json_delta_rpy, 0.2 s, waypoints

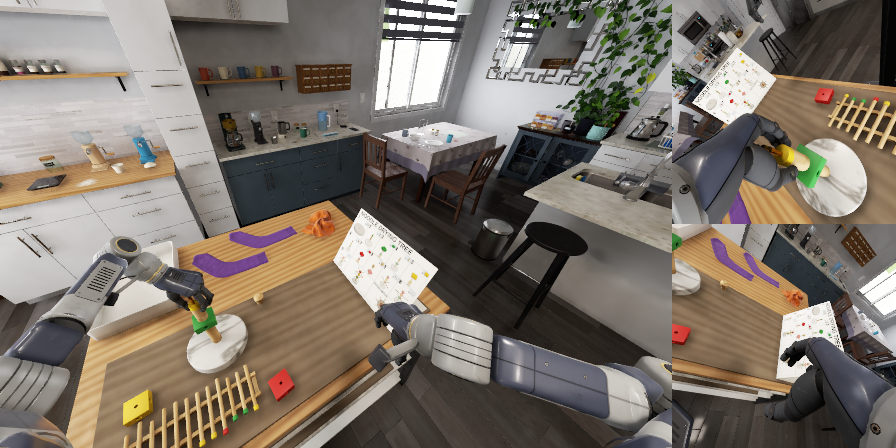R 365 -121 1191, 0 0 -100, 97 26 0, 70, tips 15 5 125, 24 90 126, 6 89 125, -10 40 66, -22 39 60. L 499 413 1112, -1 0 -100, -6 100 0, 28, tips 16 -25 125, 23 -68 125, 6 -68 125, -10 -42 56, -22 -41 51. Base. Head 0 37. Camera 122 1 1706, 79 0 -61, 0 -100 0

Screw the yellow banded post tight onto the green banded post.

{"right": {"position": {"x": -0.9, "y": 0.5, "z": 0.3}, "thumb": {"thumb_x": 0.0, "thumb_y": 0.6, "thumb_z": 0.0}, "index": {"index_x": 0.0, "index_y": 0.5, "index_z": -0.7}, "middle": {"middle_x": 0.0, "middle_y": -0.4, "middle_z": 0.1}, "ring": {"ring_x": 0.0, "ring_y": 0.0, "ring_z": -0.5}, "little": {"little_x": 0.7, "little_y": 0.0, "little_z": 0.1}}, "left": {"position": {"x": -2.0, "y": 0.0, "z": 0.1}, "rotation": {"roll": 0.0, "pitch": 0.1, "yaw": 26.5}, "grip": 0.38, "thumb": {"thumb_x": 0.0, "thumb_y": 5.0, "thumb_z": 0.0}, "index": {"index_x": 0.5, "index_y": -4.1, "index_z": 0.0}, "middle": {"middle_x": 0.0, "middle_y": -5.0, "middle_z": 0.0}, "ring": {"ring_x": 0.0, "ring_y": 1.0, "ring_z": 4.0}, "little": {"little_x": 0.0, "little_y": 0.0, "little_z": 3.0}}, "base": {"forward": 0.0, "left": -0.1, "turn_left": 0.0}, "head": {"pan": 0.1, "tilt": 0.0}}
